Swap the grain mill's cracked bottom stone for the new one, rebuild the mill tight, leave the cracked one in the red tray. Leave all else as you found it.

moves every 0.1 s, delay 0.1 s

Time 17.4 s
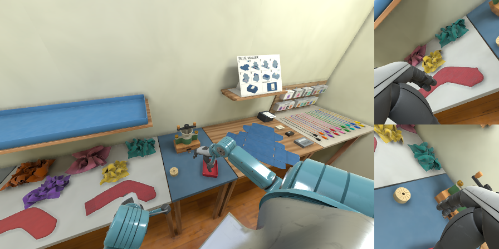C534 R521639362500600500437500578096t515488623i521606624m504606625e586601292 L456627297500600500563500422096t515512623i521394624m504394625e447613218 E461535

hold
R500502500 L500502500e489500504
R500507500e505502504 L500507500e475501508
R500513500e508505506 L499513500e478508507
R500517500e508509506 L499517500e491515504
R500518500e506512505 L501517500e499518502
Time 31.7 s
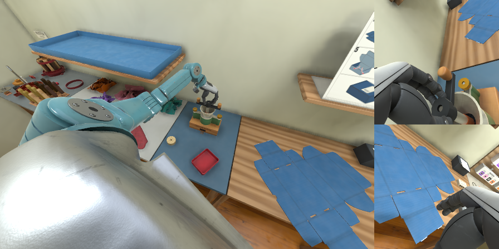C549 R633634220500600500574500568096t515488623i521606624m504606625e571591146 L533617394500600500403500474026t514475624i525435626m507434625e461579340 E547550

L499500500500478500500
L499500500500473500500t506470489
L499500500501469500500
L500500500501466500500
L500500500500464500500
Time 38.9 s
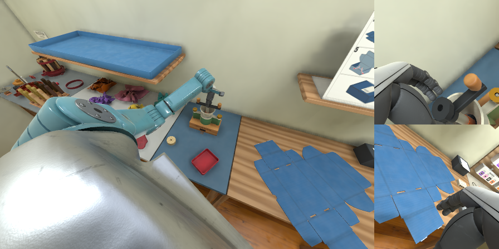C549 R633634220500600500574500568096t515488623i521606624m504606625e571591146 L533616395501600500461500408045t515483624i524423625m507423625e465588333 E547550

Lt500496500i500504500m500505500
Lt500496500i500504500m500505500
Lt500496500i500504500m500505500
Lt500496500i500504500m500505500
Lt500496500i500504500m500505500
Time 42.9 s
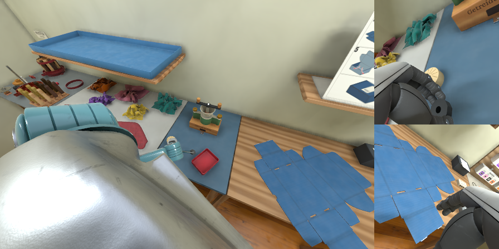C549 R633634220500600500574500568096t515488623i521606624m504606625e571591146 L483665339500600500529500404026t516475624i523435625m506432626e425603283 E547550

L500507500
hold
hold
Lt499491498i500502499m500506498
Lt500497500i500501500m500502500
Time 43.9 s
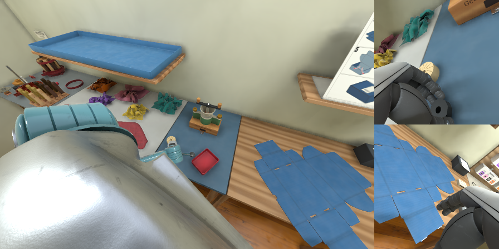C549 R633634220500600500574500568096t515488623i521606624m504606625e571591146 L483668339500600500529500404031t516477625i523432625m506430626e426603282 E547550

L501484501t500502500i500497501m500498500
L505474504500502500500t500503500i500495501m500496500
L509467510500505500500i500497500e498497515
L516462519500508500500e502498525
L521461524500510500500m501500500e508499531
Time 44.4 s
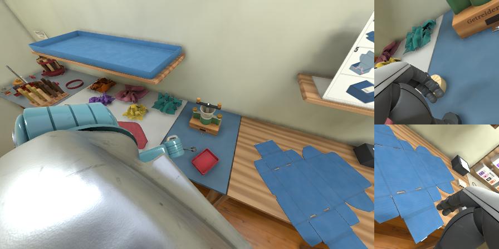C549 R633634220500600500574500568096t515488623i521606624m504606625e571591146 L487654343500600500523500403041t515481625i523426626m506424626e425602288 E547550

L525462528500511500500i500499500
L526464529500511500500
L527465530500511500500
L528466531500511500500
L528467532500511500500
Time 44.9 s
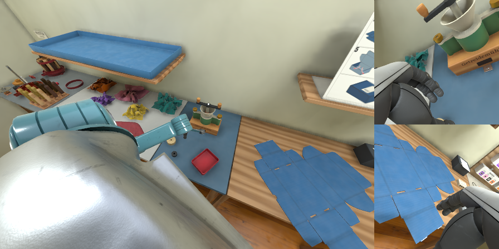C549 R633634220500600500574500568096t515488623i521606624m504606625e571591146 L501635358500600500503500400042t515482625i523425626m507425626e434602306 E547550

L528467532500511500500e524490536
L528468532500511500500e524487536
L529470533500511500500
L530471534500511499500
L531472534500511499500
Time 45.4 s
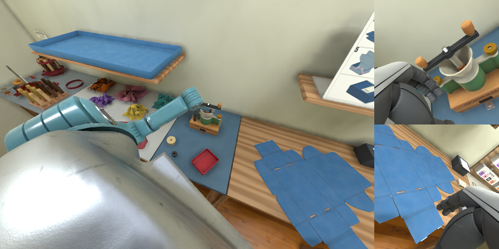C549 R633634220500600500574500568096t515488623i521606624m504606625e571591146 L516618375500600500483500402042t515482625i523425626m507425626e449595323 E547550

L531475535500511499500
L532479535500511500500
L530489532501510500500
L525501528501509499500
L516516518501506499500
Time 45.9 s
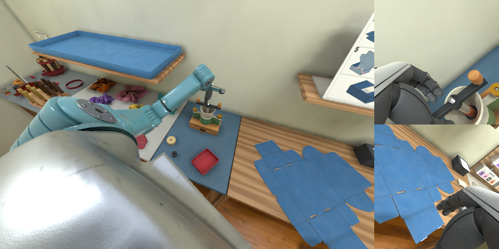C549 R633634220500600500574500568096t515488623i521606624m504606625e571591146 L531610392499600500464499407042t515482625i523425626m507425626e464587334 E547550

L507526508500503499500t500497500i500503500m500504500
L502527502t500495500i500506500m500506500
L500520500t500495500m500506500
L500511499501500500500t500495500i500506500m500506500
Lt500495500i500506500m500506500
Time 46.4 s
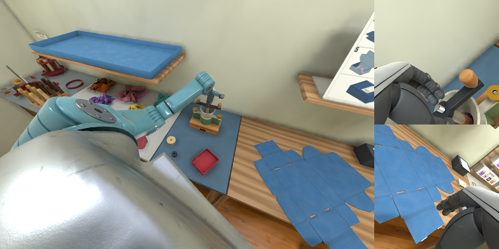C549 R633634220500600500574500568096t515488623i521606624m504606625e571591146 L533621394500600500462500408030t516476625i523431626m507432626e465589332 E547550

Lt499495500i500506500m500506500
Lt499495500i500506500m500506500
Lt499500500i500506500m500501499
Lt500496499i500502499m500503498
Lt501490498i500503499m500505498
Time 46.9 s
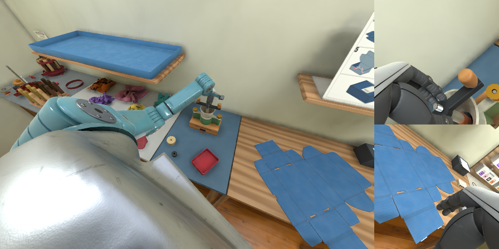C549 R633634220500600500574500568096t515488623i521606624m504606625e571591146 L534621394500600500462500408022t515474625i524438626m507437626e465589332 E547550

Lt502486496i499504498m499507498
Lt501489497m499506498
L500497501
L500492501
L500483500
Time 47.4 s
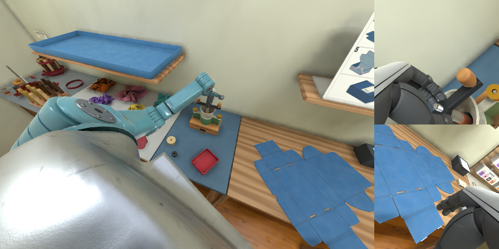C549 R633634220500600500574500568096t515488623i521606624m504606625e571591146 L534620394500600500462500408020t515473624i524438625m506437626e465588332 E547550

L499473500
L496467499
L491465497500499500500t501488497i499505498m500507497
L480472493499498500500t501487496i499506498
L466486489499497500500t501486496
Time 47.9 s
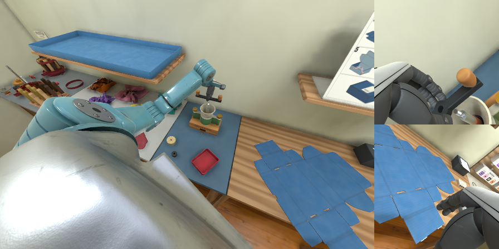C549 R633634220500600500574500568096t515488623i521606624m504606625e571591146 L529604393500600500463500407020t515472624i523438625m506437626e462585336 E547550

L457503486500496500500e459507492
L455516485500495501500e455509486
L459527486500495501500
L465535488499495500500
L471541490499495500500
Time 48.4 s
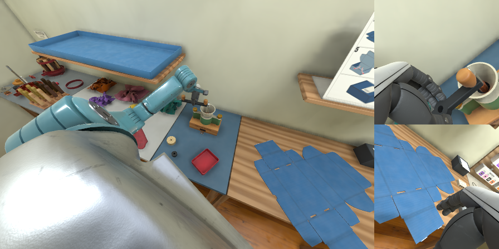C549 R633634220500600500574500568096t515488623i521606624m504606625e571591146 L508614386500600500471500404019t515472624i523438625m506437626e441590327 E547550

L475545492500496500500
L480548493500496501500
L484550494500495501500
L488551496500495500500
L491551497500495500500
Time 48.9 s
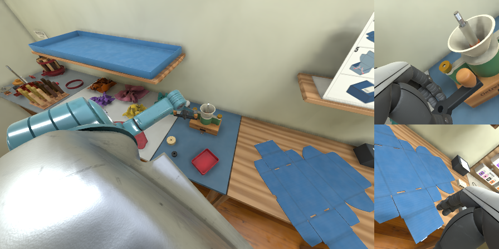C549 R633634220500600500574500568096t515488623i521606624m504606625e571591146 L498639383500600500479500402019t515472624i523438625m506437626e434596315 E547550

L494551498500495500500
L497551498500496500500
L499546498501497500500
L500537499501498500500
L500527500
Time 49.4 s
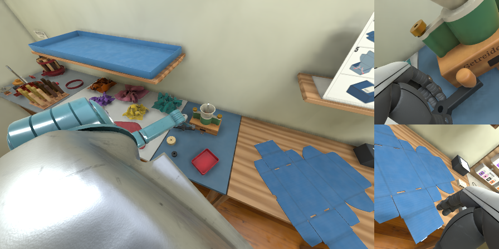C549 R633634220500600500574500568096t515488623i521606624m504606625e571591146 L496664382500600500485500401019t515472624i523438625m506437626e440602308 E547550

L499518500500499500500
L500510500
hold
hold
L500500500
hold
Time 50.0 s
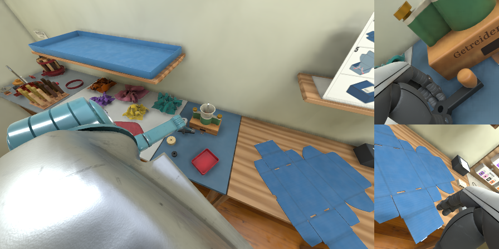C549 R633634220500600500574500568096t515488623i521606624m504606625e571591146 L496669382500600500486500401019t515472624i523438625m506437626e442603308 E547550

Lt500490498i499504499m500506498
Lt500497499i500501499m500502499
L500500500500501500500t500501500i500499500m500499500
Lt500501500i500499500m500499500
L499500500500500500500t500501500i500498500m500498500
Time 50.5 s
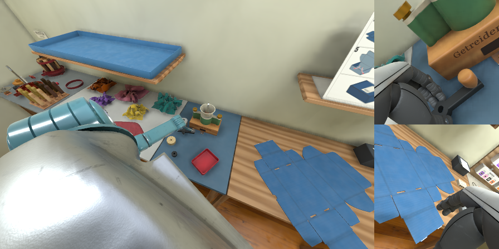C549 R633634220500600500574500568096t515488623i521606624m504606625e571591146 L496669382500600500486500401023t515474624i524437625m506436626e442603308 E547550

Lt500502500i500497500m500497500
L500499500t500505500i500493500m500493500
L500492500t500507500i500492500m500491500e496497503
L501483500t500501500i500497500m500497500e492496504
L502470500500501500500t500498500
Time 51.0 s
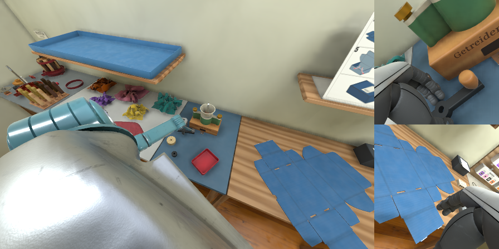C549 R633634220500600500574500568096t515488623i521606624m504606625e571591146 L496667382500600500486500401036t515480624i524429625m506428626e440602309 E547550

L504460501500503500500
L508453503500505500500
L513452505500505500500
L519452507500505500500
L523453508500506500500
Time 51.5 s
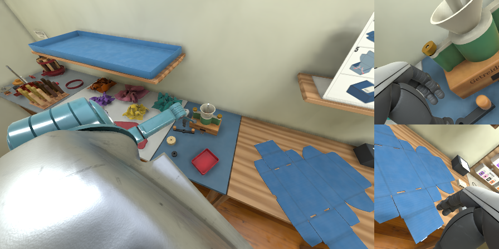C549 R633634220500600500574500568096t515488623i521606624m504606625e571591146 L500644384500600501480501402032t515477624i524430625m506429626e438598315 E547550

L527455509499506500500
L529457510499506500500
L532459511500505500500
L535462511500505500500
L538467512500505500500
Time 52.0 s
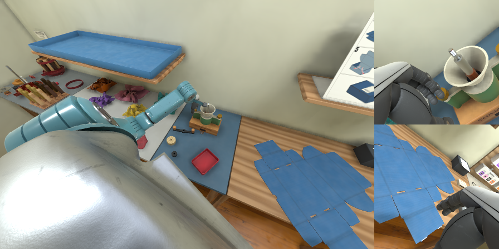C549 R633634220500600500574500568096t515488623i521606624m504606625e571591146 L515621388500600500470500405032t515477624i524430625m506429626e451592328 E547550

L539474513500506500500
L534490512500505500500
L527507509500504500500
L516522505500503499500
L507528503501502499500t500497500i500502500m500504499
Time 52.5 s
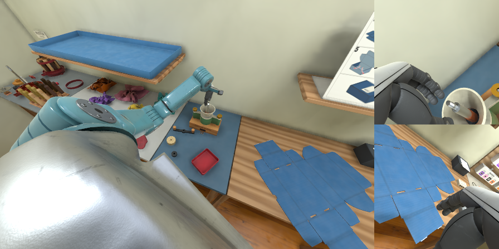C549 R633634220500600500574500568096t515488623i521606624m504606625e571591146 L532616394499600499461499408032t515477624i524430625m506429626e465588332 E547550

L502527501t500495500i500504500m500506499
L500519500m500505500
L499511500t500496500i500504500m500504500
Lt500496500i500504500m500504500
L500500500t500496500i500504500m500505500
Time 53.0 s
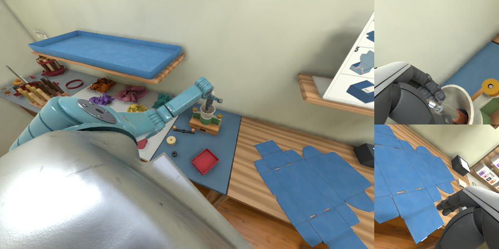C549 R633634220500600500574500568096t515488623i521606624m504606625e571591146 L533626394500600500460500408021t515471624i524435625m506436625e465591330 E547550

Lt500496500i500504500m500505500
Lt500496500i500504500m500505500
Lt500498500i500504500m500505500
Lt500501500i500504500m500499500
Lt500497499i500500499m500501499
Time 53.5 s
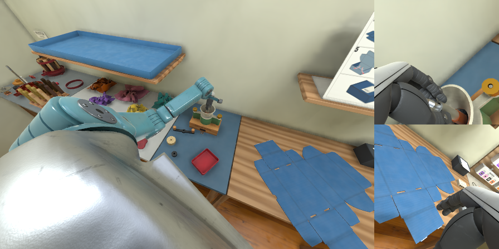C549 R633634220500600500574500568096t515488623i521606624m504606625e571591146 L533626394500600500460500408012t515469625i524441625m506442626e465591330 E547550

Lt500492498i500500499m500503499
Lt501490497i500501499m500504498
Li499503500
Lt500492498m500504498
Li499504499
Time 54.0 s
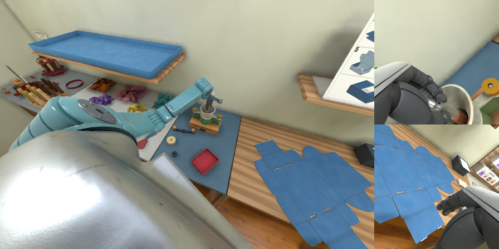C549 R633634220500600500574500568096t515488623i521606624m504606625e571591146 L533626394500600500460500408011t516467624i524440625m507441625e465591330 E547550

L500496500
L500490500
L500481500
L500471500t500491498e500490510
L500463500
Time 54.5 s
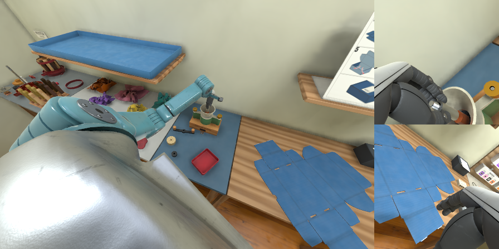C549 R633634220500600500574500568096t515488623i521606624m504606625e571591146 L533620394500600500460500408011t516467624i524441625m507442625e465589332 E547550

L500459500t501490497i499504498m499505498
L499460499i499505498
L498463499
L492478494499498500500t500491497
L482499488499496500500
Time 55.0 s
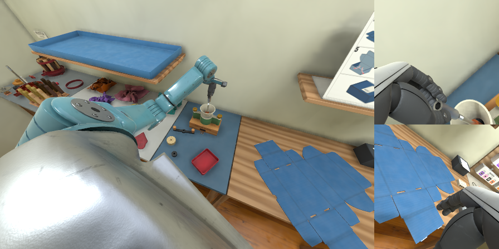C549 R633634220500600500574500568096t515488623i521606624m504606625e571591146 L533601394500600501461501408010t516466624i524440625m506442625e466583337 E547550

L473519482500494500500
L469532480500493500500
L469539479500493500500
L470542480500492501500
L471544481500492501500
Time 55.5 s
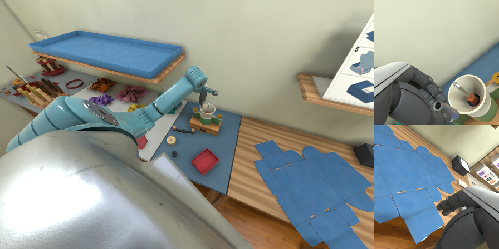C549 R633634220500600500574500568096t515488623i521606624m504606625e571591146 L518614384500600500471500404010t516466624i524440625m506442625e450593326 E547550

L473545481499492500500
L474546482499492500500
L476547483500493500500
L479549486500493501500e484509474
L482551488500492501500e491508477
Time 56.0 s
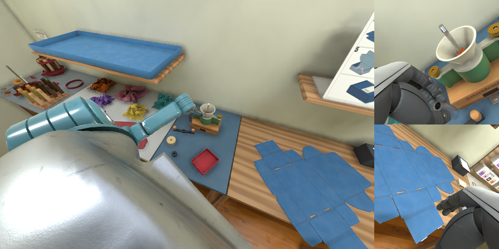C549 R633634220500600500574500568096t515488623i521606624m504606625e571591146 L504638375500600500485500401009t516466624i524440625m506442625e438600312 E547550

L488548492500493500500
L494541495500495500500
L498531498
L499521499
L500511500t499491497
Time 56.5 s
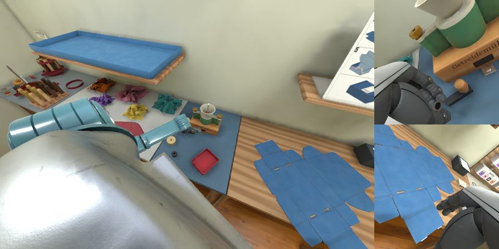C549 R633634220500600500574500568096t515488623i521606624m504606625e571591146 L500660372500600500494500400009t516466624i524440625m506442625e439603305 E547550

L500504500
hold
hold
L500500500t499495499i500503499m500502499
Lt501500500i500500501m500501500
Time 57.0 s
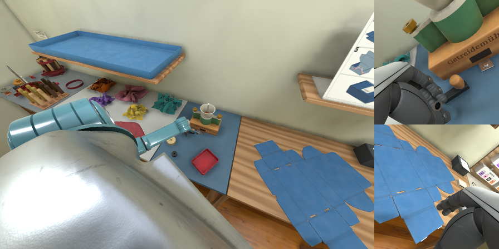C549 R633634220500600500574500568096t515488623i521606624m504606625e571591146 L500661372500600500494500400010t516466624i524440625m506442625e439604305 E547550

Lt500501500i500499500m500499500
Lt500501500i500498500m500498500
Lt500502500i500498500m500497500
L500499500t500502500i500497500m500497500
L500492500t500506500i500494500m500492500
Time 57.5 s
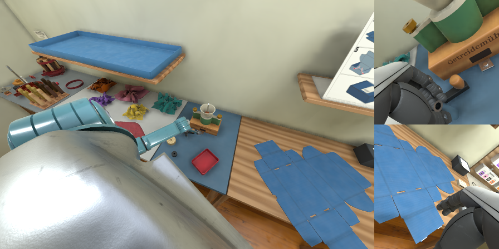C549 R633634220500600500574500568096t515488623i521606624m504606625e571591146 L500661372500600500494500400015t516469624i524438625m506439625e439604305 E547550

L500485500t500502500i500499500m500497500
L500479500500503500500t500506500i500495500m500493500
L500475501500507500500t500510500i500490500m500490500
L501471504500512500500
L503469507500516500500
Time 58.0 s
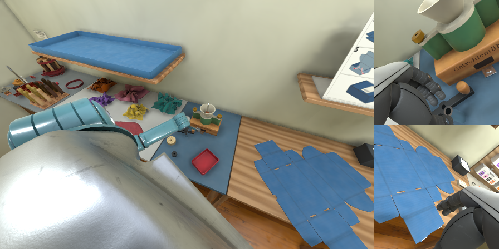C549 R633634220500600500574500568096t515488623i521606624m504606625e571591146 L500652372500600500487500401035t516478624i524428625m506428625e435601308 E547550

L506470512500518500500e485480525
L508472516500519500500
L510475520500519500500
L510478523500519499500
L511481525499519499500
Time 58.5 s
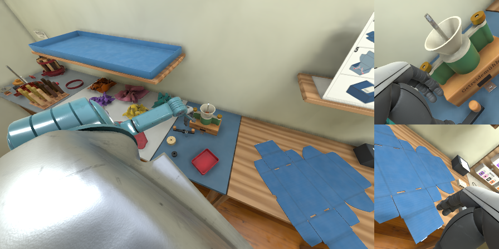C549 R633634220500600500574500568096t515488623i521606624m504606625e571591146 L504637380499600500455500410042t516482624i524424625m506425625e430590321 E547550

L512484526499518500500
L513487528500518500500
L514489529500519500500
L514492529500519500500
L513497528501518500500
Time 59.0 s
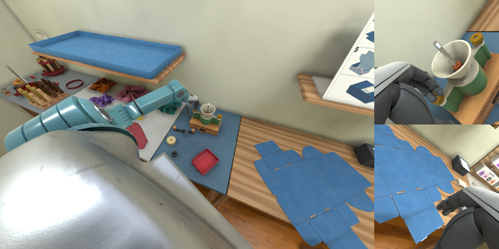C549 R633634220500600500574500568096t515488623i521606624m504606625e571591146 L511630395500600500428499431042t516482624i524424625m506425625e438582334 E547550

L510508521501514499500
L507516513500510499500t500497500i500503500m500503500
L503520505500506500500t500494500i500505500m500505500
L501518502i500505500
L499511500t499495500i500505500m500505500
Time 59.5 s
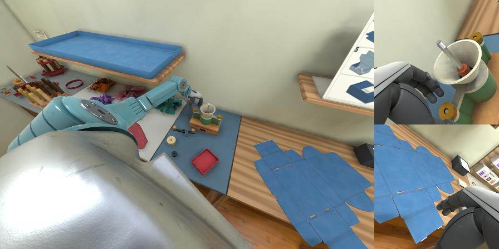C549 R633634220500600500574500568096t515488623i521606624m504606625e571591146 L515636402500600500416500446035t516478624i524428625m506428625e448582337 E547550

Lt499496500i500505500m500505500
Lt500496500i500505500m500505500
L500500500t500496500i500505500m500505500
Lt500501500i500505500m500505500
Lt500495499i499502499m500502499
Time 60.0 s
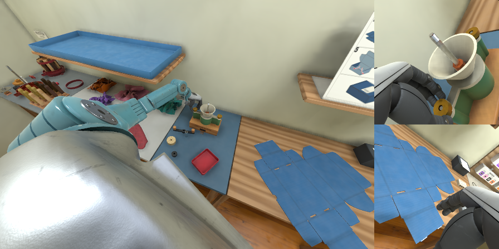C549 R633634220500600500574500568096t515488623i521606624m504606625e571591146 L515637403500600500416500446024t515475625i524436626m506435626e448582337 E547550

Lt502482495i499507498m500507497
Lt503471490i498512496m500511495
Lt503469488i498514495m499513494
Lt503470488i498515495m499515493
hold
Lm500515494
hold
L500499501500497500500
